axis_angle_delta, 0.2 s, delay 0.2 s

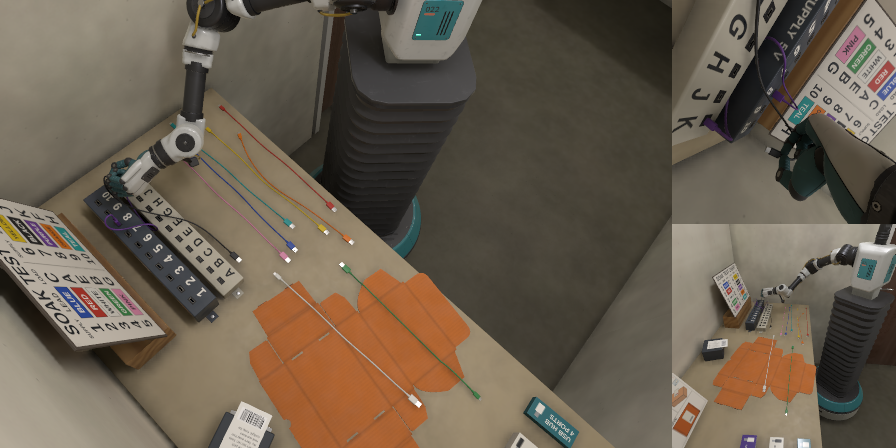R 245 -767 973, -25 -94 -22, 96 -20 -21, 0, tips 16 39 106, 19 52 109, 7 44 66, -10 42 59, -22 41 54. Base. Camera 850 -373 2041, -39 13 -91, 9 99 11

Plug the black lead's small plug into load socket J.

position: -0.3 2.8 -4.5; rotation: 0.26 0.30 0.92 16.9; thumb: 0.2 0.6 -0.3; index: 0.1 -0.6 -0.4; middle: 0.0 0.0 -0.1; ring: 0.0 0.1 -0.1; little: 0.1 0.1 -0.2
